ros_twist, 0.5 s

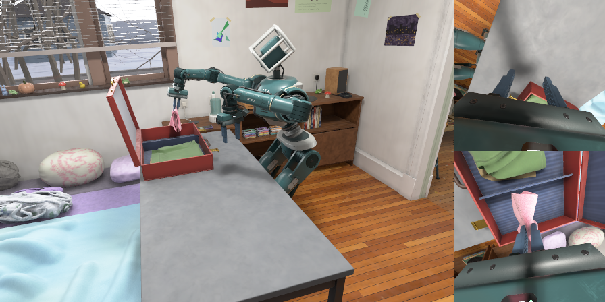R 576 -221 214, 24 -1 -97, 97 0 24, 8. L 394 313 193, 0 0 -100, 94 34 0, 59. Base. Camera 731 1483 666, -24 -88 -40, -96 28 -5

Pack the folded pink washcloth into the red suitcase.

right_twist: {linear: {x: 0.151, y: -0.012, z: -0.066}, angular: {x: 0.00, y: -0.30, z: 0.00}}
right_gripper: {position: 0.004}
left_twist: {linear: {x: 0.000, y: 0.000, z: 0.000}, angular: {x: 0.00, y: 0.00, z: 0.00}}
left_gripper: {position: 0.059}
cmd_vel: {linear: {x: 0.000, y: 0.000}, angular: {z: 0.000}}
